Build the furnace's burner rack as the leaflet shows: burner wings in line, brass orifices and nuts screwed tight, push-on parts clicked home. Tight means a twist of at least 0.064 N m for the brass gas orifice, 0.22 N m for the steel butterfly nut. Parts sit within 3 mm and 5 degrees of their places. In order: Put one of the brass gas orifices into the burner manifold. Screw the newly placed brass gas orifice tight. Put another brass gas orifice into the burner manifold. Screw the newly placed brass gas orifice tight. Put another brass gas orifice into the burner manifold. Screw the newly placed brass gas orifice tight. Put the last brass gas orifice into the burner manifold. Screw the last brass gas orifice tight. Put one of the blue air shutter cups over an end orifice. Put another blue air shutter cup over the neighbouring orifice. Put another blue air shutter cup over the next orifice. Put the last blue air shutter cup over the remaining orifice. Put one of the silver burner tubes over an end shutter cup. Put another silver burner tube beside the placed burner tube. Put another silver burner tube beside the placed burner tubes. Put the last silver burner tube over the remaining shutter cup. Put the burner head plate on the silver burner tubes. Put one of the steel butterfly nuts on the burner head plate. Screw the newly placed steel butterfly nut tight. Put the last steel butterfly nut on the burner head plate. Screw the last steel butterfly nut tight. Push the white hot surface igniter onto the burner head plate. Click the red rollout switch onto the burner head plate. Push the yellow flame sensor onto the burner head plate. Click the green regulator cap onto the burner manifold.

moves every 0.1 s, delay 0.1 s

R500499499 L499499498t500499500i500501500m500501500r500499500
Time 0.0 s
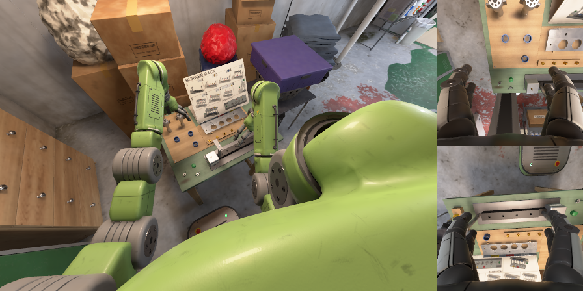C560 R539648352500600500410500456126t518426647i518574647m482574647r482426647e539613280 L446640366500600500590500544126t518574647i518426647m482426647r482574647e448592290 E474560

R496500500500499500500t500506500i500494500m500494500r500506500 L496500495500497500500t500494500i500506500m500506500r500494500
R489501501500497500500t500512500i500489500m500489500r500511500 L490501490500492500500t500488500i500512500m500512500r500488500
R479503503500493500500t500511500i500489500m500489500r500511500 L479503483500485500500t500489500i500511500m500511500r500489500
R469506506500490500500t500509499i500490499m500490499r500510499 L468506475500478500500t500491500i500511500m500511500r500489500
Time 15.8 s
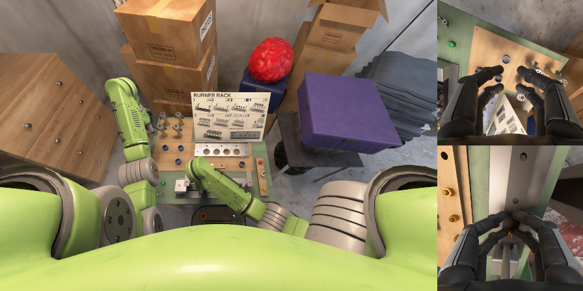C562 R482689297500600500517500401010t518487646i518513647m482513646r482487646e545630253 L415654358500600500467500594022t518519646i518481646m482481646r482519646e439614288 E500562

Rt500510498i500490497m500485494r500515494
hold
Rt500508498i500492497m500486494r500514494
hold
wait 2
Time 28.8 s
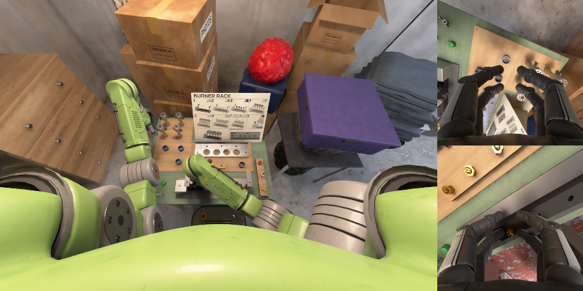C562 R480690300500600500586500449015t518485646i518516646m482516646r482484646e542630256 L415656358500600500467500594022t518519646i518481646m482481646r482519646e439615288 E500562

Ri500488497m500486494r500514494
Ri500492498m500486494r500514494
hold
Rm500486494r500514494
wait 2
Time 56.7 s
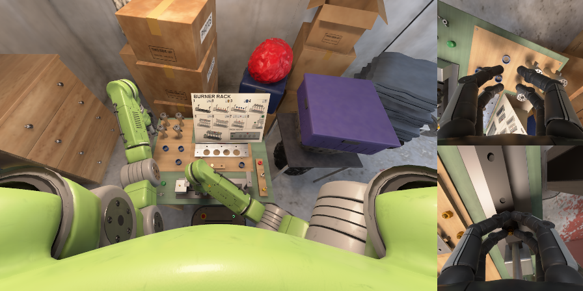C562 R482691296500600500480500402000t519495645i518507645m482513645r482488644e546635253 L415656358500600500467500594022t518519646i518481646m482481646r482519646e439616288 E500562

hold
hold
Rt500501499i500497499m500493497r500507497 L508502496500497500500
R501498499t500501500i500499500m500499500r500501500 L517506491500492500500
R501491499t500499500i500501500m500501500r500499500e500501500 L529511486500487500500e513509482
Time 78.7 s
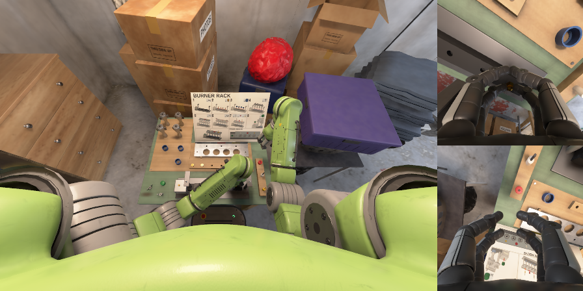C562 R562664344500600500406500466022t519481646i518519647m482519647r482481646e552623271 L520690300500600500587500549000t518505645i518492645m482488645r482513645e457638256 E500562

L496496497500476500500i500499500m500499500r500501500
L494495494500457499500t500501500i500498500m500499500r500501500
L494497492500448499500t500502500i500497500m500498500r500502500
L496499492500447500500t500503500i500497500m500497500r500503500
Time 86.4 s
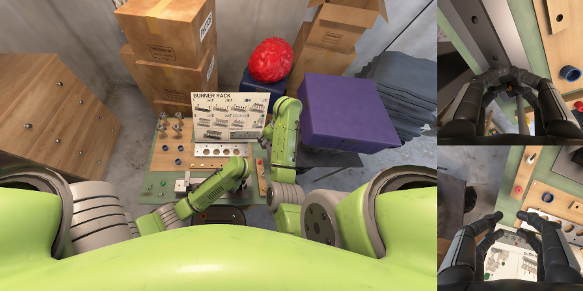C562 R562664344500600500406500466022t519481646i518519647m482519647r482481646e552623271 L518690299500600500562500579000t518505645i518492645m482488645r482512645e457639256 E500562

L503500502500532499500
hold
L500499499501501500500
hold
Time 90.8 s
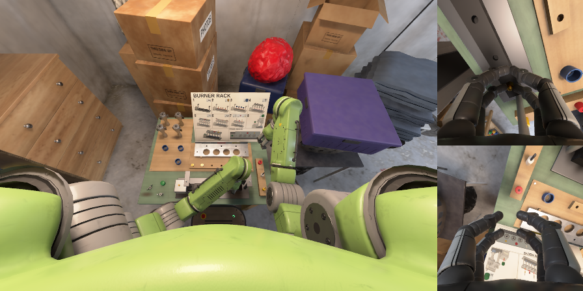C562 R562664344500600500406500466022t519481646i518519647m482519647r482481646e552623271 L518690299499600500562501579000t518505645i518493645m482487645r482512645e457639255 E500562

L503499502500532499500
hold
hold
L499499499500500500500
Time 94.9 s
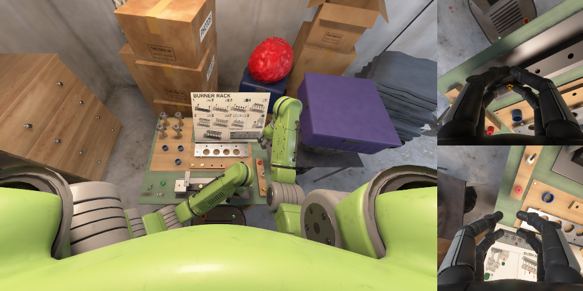C562 R562664344500600500406500466022t519481646i518519647m482519647r482481646e552623271 L520690292500600500414500551000t518506645i518493645m482487646r482512645e455643253 E500562

L494498504500547500500
L494498505501554499500
L496498506501555499500
L498498507500555500500
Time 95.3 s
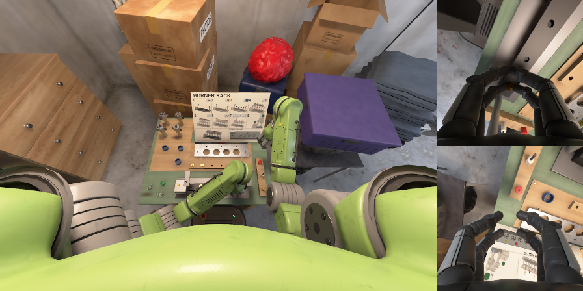C562 R562664344500600500406500466022t519481646i518519647m482519647r482481646e552623271 L518690295500600500473500596000t518506645i518493645m482487646r482512645e454641253 E500562

L499498507500555500500
L501497507501555500500
L503498507501555499500
L504498506500555499500
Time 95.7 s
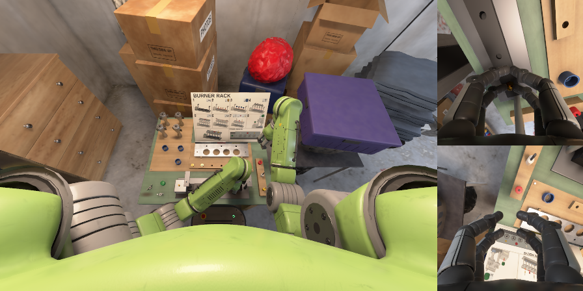C562 R562664344500600500406500466022t519481646i518519647m482519647r482481646e552623271 L518690298500600500553500585000t518506645i518493645m482487646r482512645e456640255 E500562

L505497505500552500500
L503497502500532500500
L501497500501511499500
hold
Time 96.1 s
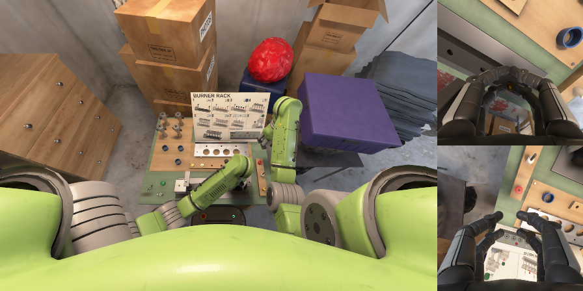C562 R562664344500600500406500466022t519481646i518519647m482519647r482481646e552623271 L520690300499600500587500549000t518506645i518493645m482487646r482512645e457638256 E500562

hold
L499497499499499500500t500498499i500503498m500511495r500489495
L498497498499494500500t500499500i500501500m500504499r500496499
L496496497500476500500t500501500i500499500m500499500r500501500
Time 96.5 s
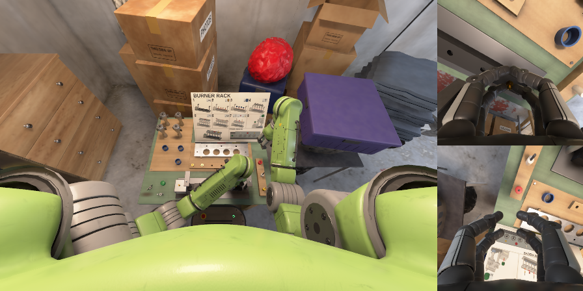C562 R562664344500600500406500466022t519481646i518519647m482519647r482481646e552623271 L520689300500600500585500552000t518506645i518492645m482488645r482509644e458638256 E500562

L494498494500457500500i500499500m500497500r500504501
L494499492500448500500t500502500i500498500m500496501r500505501
L495499492500447500500t500508500i500493500m500493500r500508501
L497500491500447500500t500510501i500492501m500495501r500507501
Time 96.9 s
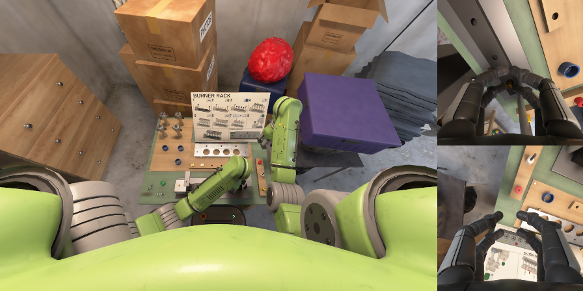C562 R562664344500600500406500466022t519481646i518519647m482519647r482481646e552623271 L518688298500600500530500595004t518509645i518490645m482484646r482515645e455640254 E500562

L499500491500447500500t500508501i500493501m500497500r500504501
L501500491500447500500t500505501i500495501m500500501r500500501
L503500492499447500500
L504500492499447500500
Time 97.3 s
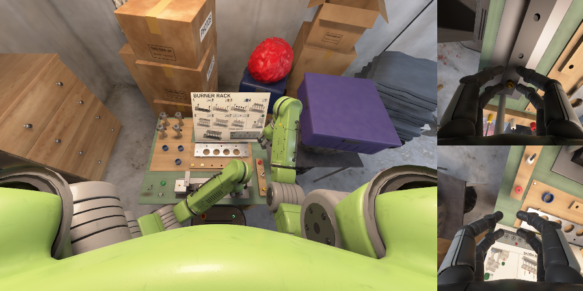C562 R562664344500600500406500466022t519481646i518519647m482519647r482481646e552623271 L518688294500600500452500588020t518518646i518482646m482481647r482519646e455642254 E500562

L505500493500450500500
L503502496500466500500
L501503498500484500500
L500502499500495500500
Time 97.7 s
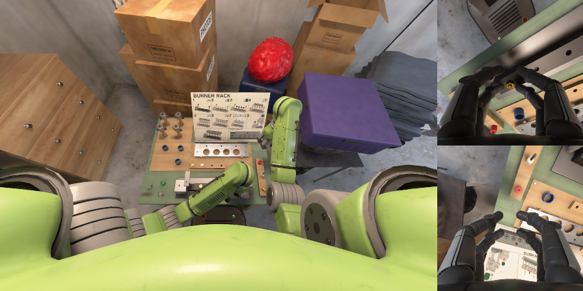C562 R562664344500600500406500466022t519481646i518519647m482519647r482481646e552623271 L520689292500600500414500552021t518518646i518482646m482482647r482518646e455643254 E500562

hold
L499500499
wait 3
L499500499
L499501499
hold
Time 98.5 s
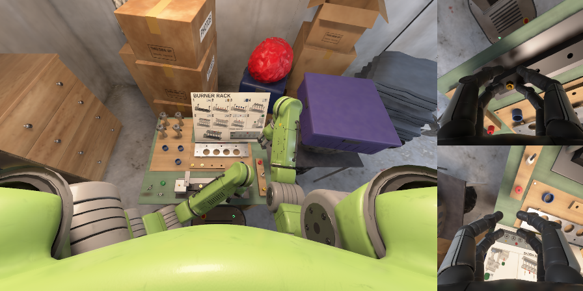C562 R562664344500600500406500466022t519481646i518519647m482519647r482481646e552623271 L520689292500600500414500551021t518518646i518482646m482482647r482518646e455643254 E500562

hold
hold
Lt500484498i500511498m500514495r500486495
Lm500515495
Lt500488498i500511498m500514494r500486495
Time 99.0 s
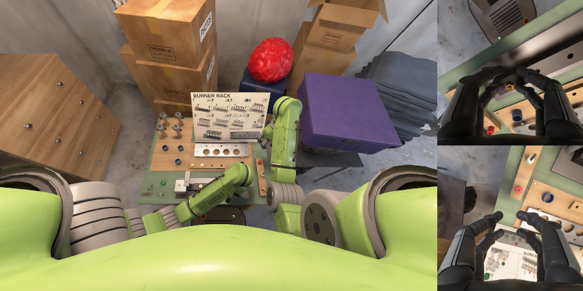C562 R562664344500600500406500466022t519481646i518519647m482519647r482481646e552623271 L520690292500600500414500551007t518510646i518487646m482487645r482513645e455643254 E500562

Li500508498m500514494r500486494
hold
Li500506498
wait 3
L497499501500523500500
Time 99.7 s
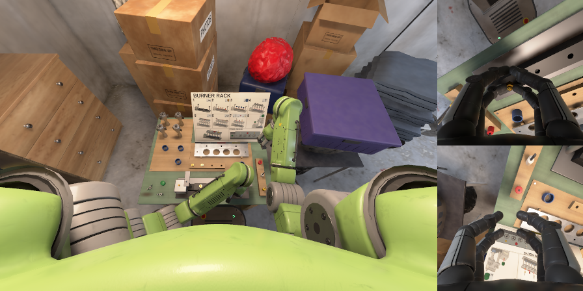C562 R562664344500600500406500466022t519481646i518519647m482519647r482481646e552623271 L520690292500600500414500551000t518505645i518492645m482487645r482512645e455643254 E500562

L494499504500546500500
L494499506500554500500
L496499507500555500500
L498499507500555500500
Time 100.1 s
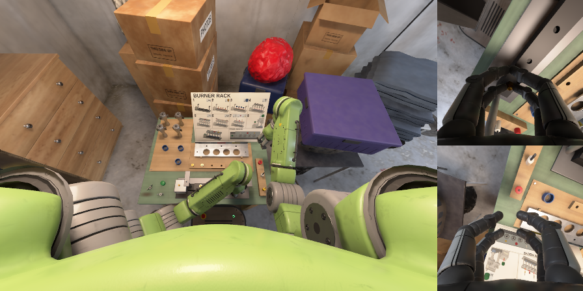C562 R562664344500600500406500466022t519481646i518519647m482519647r482481646e552623271 L518690294500600500463500593000t518505645i518492645m482487645r482512645e455642254 E500562

L499499507500555499500
L501500507500555499500
L503499507501555500500
L504499506501555500500
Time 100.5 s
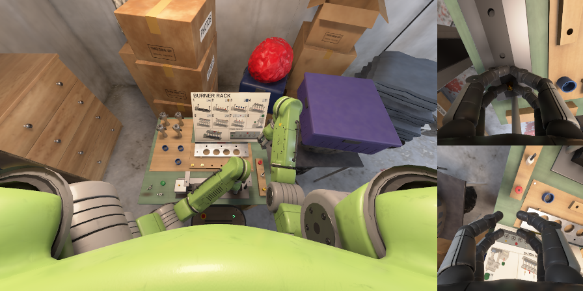C562 R562664344500600500406500466022t519481646i518519647m482519647r482481646e552623271 L518690298500600499544501590000t518505645i518492645m482487645r482512645e456640255 E500562

L505499504501552500500
L503499502500532500500
L501499500500511499500
hold
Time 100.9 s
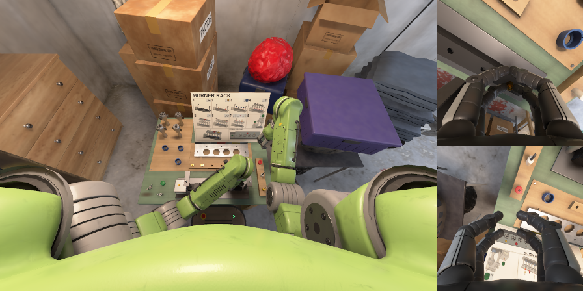C562 R562664344500600500406500466022t519481646i518519647m482519647r482481646e552623271 L520690300499600500587501549000t518505645i518492645m482487645r482512645e457639256 E500562

hold
L499498499500499500500t500498499i500504499m500510496r500490496
L499498498500495500500t500499500i500501500m500503499r500496499
L496497497500476500500t500501500i500499500m500499500r500501500
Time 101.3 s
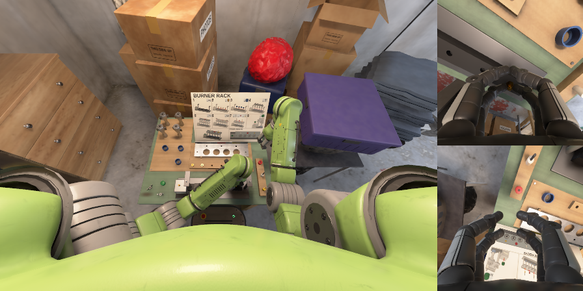C562 R562664344500600500406500466022t519481646i518519647m482519647r482481646e552623271 L520689300500600500586500550000t518505645i518492645m482487645r482513645e457639256 E500562

L494495494500457500500t500501500i500499500m500499500
L494497492500448500500t500502500i500498500m500498500r500502500
L496499492500447500500t500507500i500495500m500495500r500505500
L498500491500447500500t500511501i500492501m500493501r500507501
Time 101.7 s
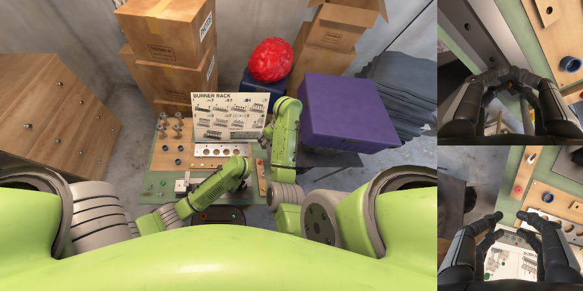C562 R562664344500600500406500466022t519481646i518519647m482519647r482481646e552623271 L518688298500600500539500592001t518507646i518490646m482485645r482514645e455640254 E500562

L499500491500447500500i500493501m500495501
L501500492500447500500i500495501m500499501r500502501
L503499492499447500500t500502500r500499501
L504500492499447500500
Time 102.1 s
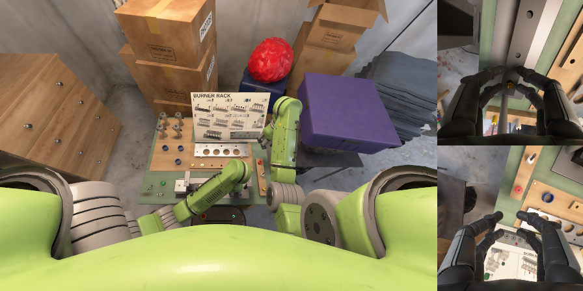C562 R562664344500600500406500466022t519481646i518519647m482519647r482481646e552623271 L518688294500600500460500592019t518517647i518483647m482480646r482520646e454642253 E500562

L504500494500451500500i500499500
L503502496500467500500
L502503498500484500500
L500503498
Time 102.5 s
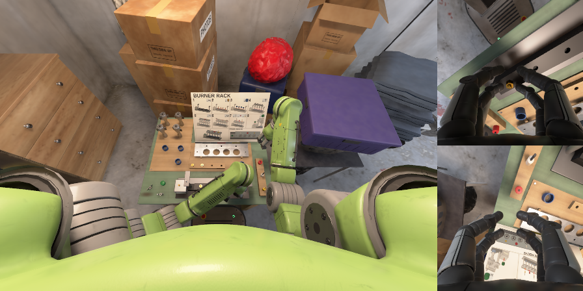C562 R562664344500600500406500466022t519481646i518519647m482519647r482481646e552623271 L520689293500600500415500553021t518518646i518482647m482481647r482518647e455643254 E500562

L499501498500499500500
L499500499
hold
Lt500493500i500508500m500508500r500492500
Lt500484497i500512497m500515494r500485494
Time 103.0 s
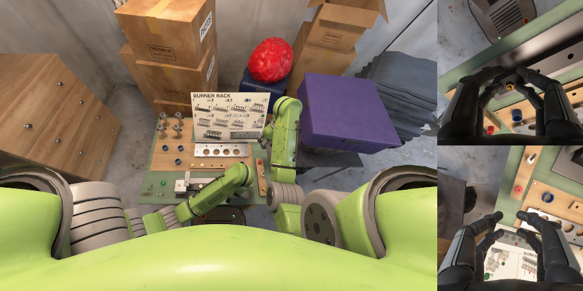C562 R562664344500600500406500466022t519481646i518519647m482519647r482481646e552623271 L520690292500600500414500551020t518518646i518482647m482481647r482518647e455643254 E500562

Li500512497m500515494r500485494
Lt500492498i500510497m500514494r500486494
Lm500514493r500486493
hold
Lm500514494
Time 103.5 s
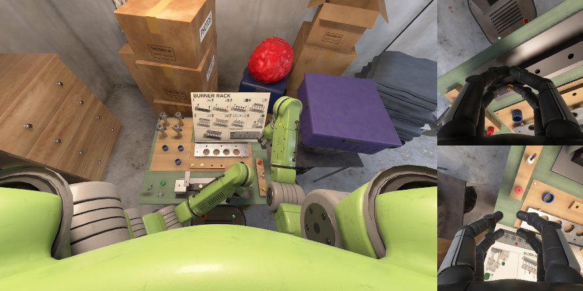C562 R562664344500600500406500466022t519481646i518519647m482519647r482481646e552623271 L520690292500600500414500551000t518505645i518493645m482487645r482512645e455643253 E500562

Lr500486494
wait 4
L500498499
hold
hold
L497498502500523500500
L494498504500547500500
L494498506500554499500
L496498507500555499500
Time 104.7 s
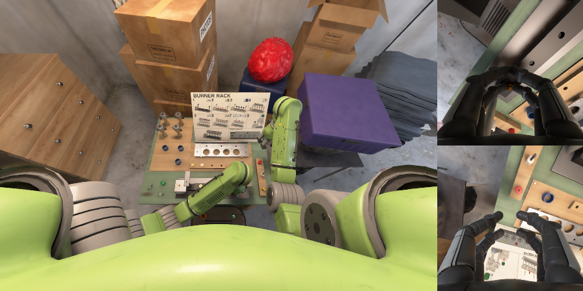C562 R562664344500600500406500466022t519481646i518519647m482519647r482481646e552623271 L518690294500600499453501588000t518505645i518493645m482487645r482512645e454642253 E500562

L498498507501555500500
L500498507501555500500
L501498507500555500500
L503499507500556499500
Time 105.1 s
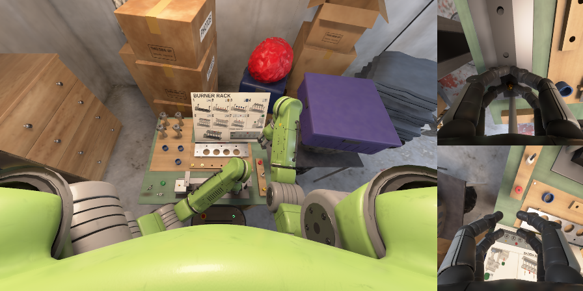C562 R562664344500600500406500466022t519481646i518519647m482519647r482481646e552623271 L518690298499600500534501594000t518505645i518493645m482487645r482512645e456640254 E500562

L504499506500555499500
L505498505501551499500
L503498502501532500500
hold
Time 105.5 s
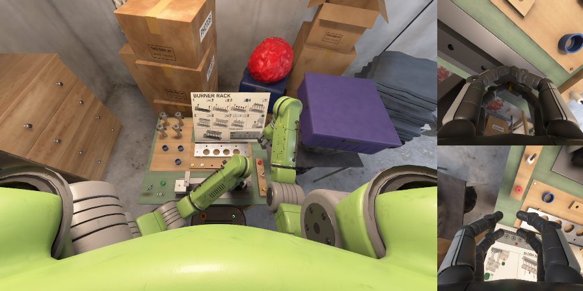C562 R562664344500600500406500466022t519481646i518519647m482519647r482481646e552623271 L520690300499600500587500550000t518505645i518493645m482487645r482512645e458639256 E500562

hold
L499498499500500499500
hold
hold
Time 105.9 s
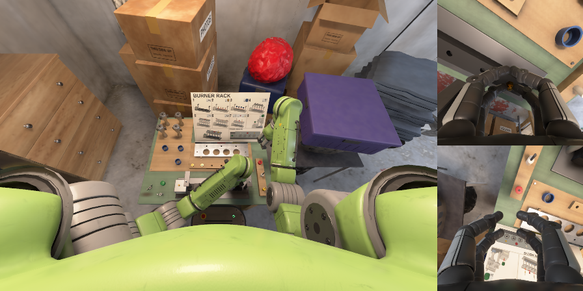C562 R562664344500600500406500466022t519481646i518519647m482519647r482481646e552623271 L520690300500600500587500549000t518505645i518493645m482487645r482512645e457639256 E500562

L499498499500499500500t500498499i500504498m500511495r500489495
L499497498500494500500t500499500i500501500m500504499r500496499
L497495497500476500500t500501500i500499500m500499500r500501500
L495495495500457500500t500501500i500499500m500499500r500501500
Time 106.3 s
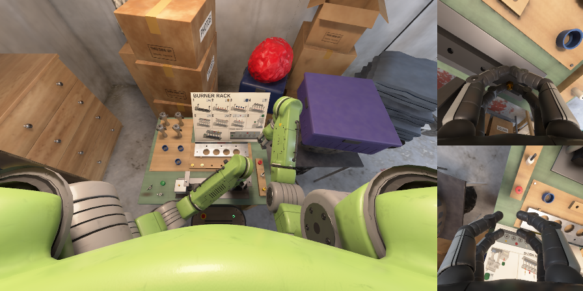C562 R562664344500600500406500466022t519481646i518519647m482519647r482481646e552623271 L519689300500600500578500563000t518506645i518492646m482487646r482512646e457639256 E500562

L494498493500449500500t500502500i500498500m500498500r500503500
L495500491500448500500t500507500i500494500m500495500r500505500
L497500491500447500500t500510501i500492501m500493501r500507501
L499500491500446500500t500509501i500492501m500495501r500504501
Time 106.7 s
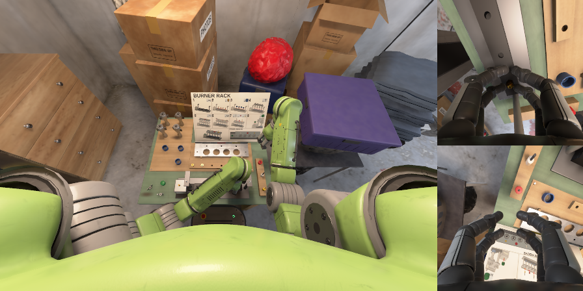C562 R562664344500600500406500466022t519481646i518519647m482519647r482481646e552623271 L517688297500600501510499599010t518513646i518487646m482483646r482517646e455641254 E500562

L501499491500447500500m500499501r500501501
L502500491500447500500
L504500492500446500500
L505500494500450499500
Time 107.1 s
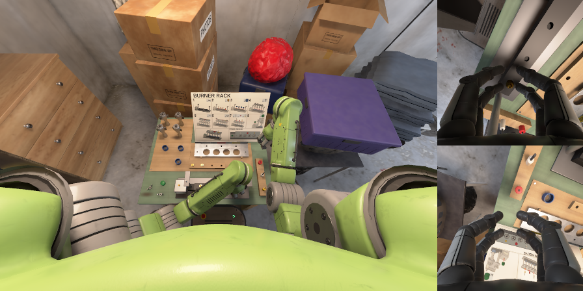C562 R562664344500600500406500466022t519481646i518519647m482519647r482481646e552623271 L519688293500600501435499576020t518518646i518482647m482481647r482518647e455642254 E500562

L503502496499466499500
L501503498499485500500
L500503499500495500500
hold
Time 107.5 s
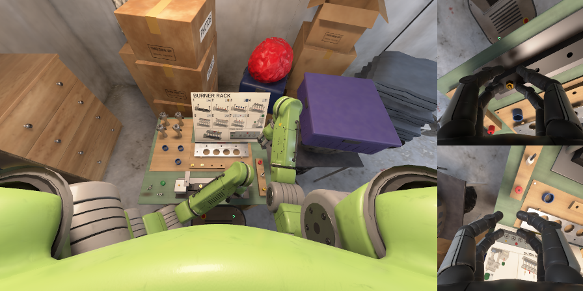C562 R562664344500600500406500466022t519481646i518519647m482519647r482481646e552623271 L520689292500600500414500551020t518518646i518482647m482481647r482518647e455643254 E500562

hold
hold
Lt500485497i500511497m500514495r500486495
Lm500515494r500485494
Lt500488498i500511498m500514495r500486495
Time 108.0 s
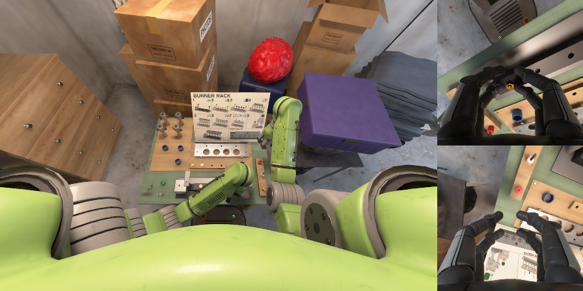C562 R562664344500600500406500466022t519481646i518519647m482519647r482481646e552623271 L520690292500600500414500551002t518507644i518489645m482487645r482513645e455643254 E500562

Li500508498m500514493r500486493
hold
hold
Lm500513494
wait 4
L499500499
hold
hold
L497501500500517500500
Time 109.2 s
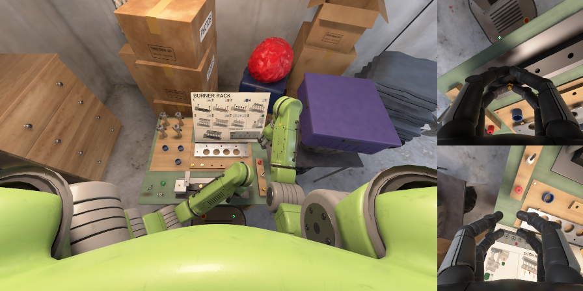C562 R562664344500600500406500466022t519481646i518519647m482519647r482481646e552623271 L520689293500600500414500551000t518505645i518492645m482489644r482511643e455643254 E500562

L495502502500533500500
L494503503500539501500
L495503504500540501500
L495503504500540501500
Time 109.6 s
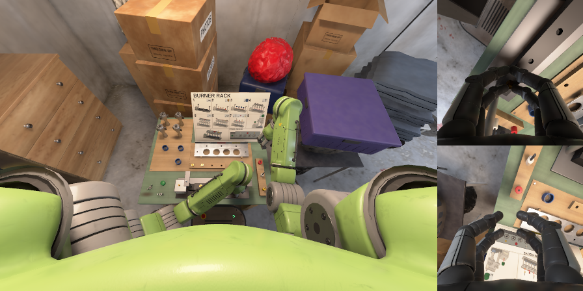C562 R562664344500600500406500466022t519481646i518519647m482519647r482481646e552623272 L518689294501600500452500588000t518505645i518492645m482490643r482510643e454642254 E500562

L496503505500539501500
L497503504500535501500
L498503504500530501500
L498503503500524501500
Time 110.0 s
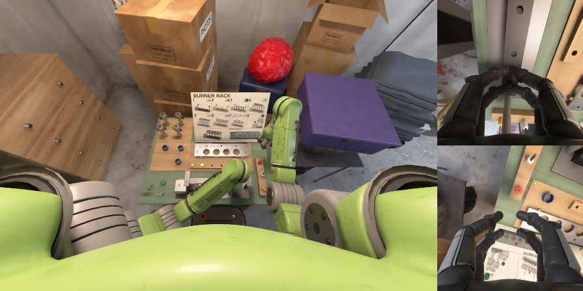C562 R562664344500600500406500466022t519481646i518519647m482519647r482481646e552623272 L518689297501600500503500600000t518505645i518492645m482490643r482510643e455641254 E500562

L498503502500519501500
L498503501500512501500m500512495
hold
L498504499
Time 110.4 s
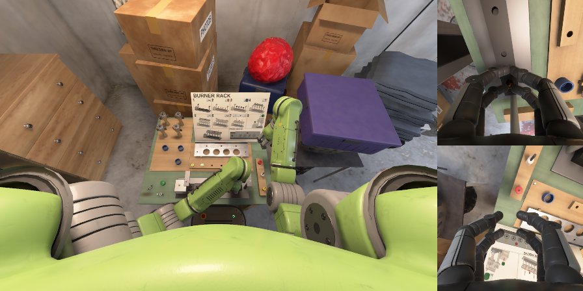C562 R562664344500600500406500466022t519481646i518519647m482519647r482481646e552623272 L518689297500600500520500598000t518505645i518492645m482489643r482510643e455641254 E500562

hold
Lt500498499i500504498m500509496r500491496
Lt500499500i500501500m500503499r500497499
Lt500501500i500499500m500499500r500501500
Lt500501500i500499500m500499500
Lt500502500i500498500m500498501r500503501
Lt500503500i500497500m500497501r500504501
Lt500508500i500494500m500492502r500508502
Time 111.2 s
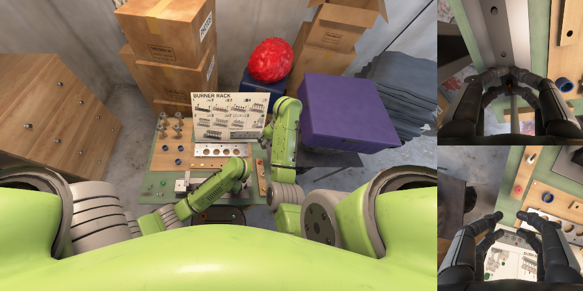C562 R562664344500600500406500466022t519481646i518519647m482519647r482481646e552623272 L518689297500600500521500598002t518507645i518490645m482489642r482511642e455641254 E500562

Lt500510501i500493501m500487504r500513504
Lt500508501i500494501m500486504r500515504
Lt500505501i500496501m500494502r500508503
L500498499m500500501r500501501
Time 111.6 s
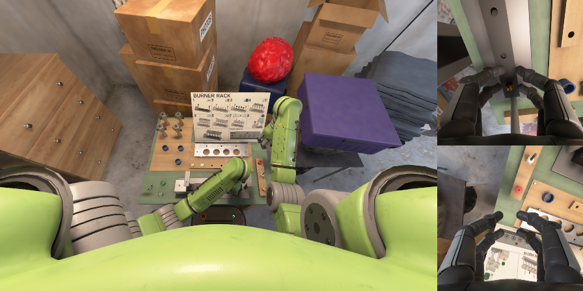C562 R562664344500600500406500466022t519481646i518519647m482519647r482481646e552623271 L517690297500600500521500598019t518517646i518483646m482475647r482525646e455641254 E500562

L500491499m500504500r500496500
L498483500500498500500i500499501m500505500r500495500
L490476506500489500500r500495500
L481473515500478500500i500499500r500497500
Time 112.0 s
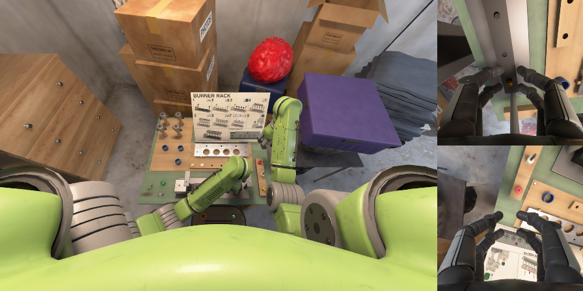C562 R562664344500600500406500466022t519481646i518519647m482519647r482481646e552623271 L516683298500600500514500599021t518518646i518481647m482480647r482521647e455639255 E500562

L471485524500466500500
L465500530500456500500
L462508532500453501500
L461511532500452501500
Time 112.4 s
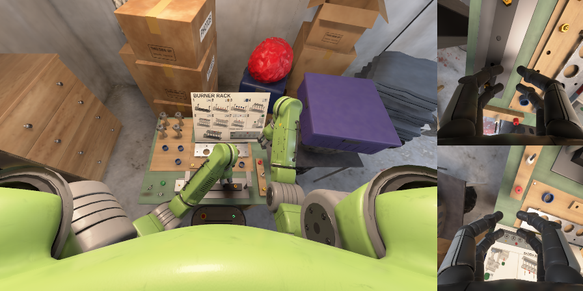C562 R562664344500600500406500466022t519481646i518519647m482519647r482481646e552623271 L502681311500600499455501589022t518518646i518481646m482481647r482519647e454640255 E500562

L461512532501452501500
L461512532501452501500
L463510531501455501500
L467509528501459501500
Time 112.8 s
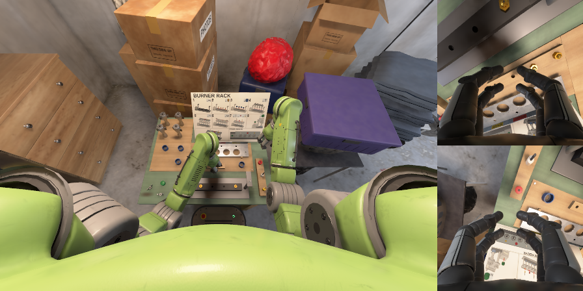C562 R562664344500600500406500466022t519481646i518519647m482519647r482481646e552623271 L485686325500600500408501539022t518518646i518481646m482481647r482519647e453642257 E500562

L475507520501469501500
L483505513500480501500
L490503508500488500500
L495501504501493500500
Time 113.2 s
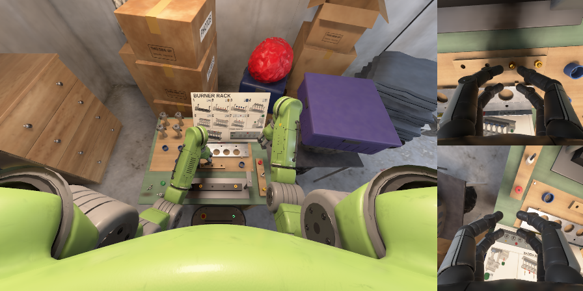C562 R562664344500600500406500466022t519481646i518519647m482519647r482481646e552623271 L478689332500600499400500505022t518519646i518481646m482481647r482519647e454643261 E500562

L497500501
hold
hold
L500499500500499500500
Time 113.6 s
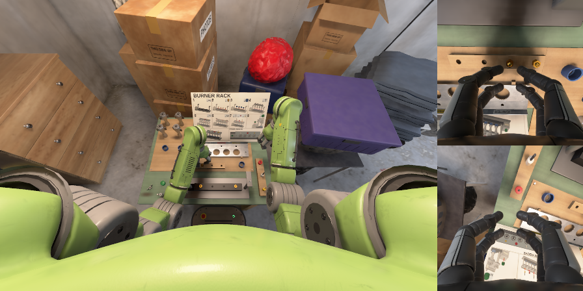C562 R562664344500600500406500466022t519481646i518519647m482519647r482481646e552623271 L477689332500600500400500502022t518518646i518481646m482481647r482519647e454643261 E500562

hold
hold
hold
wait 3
L500506497
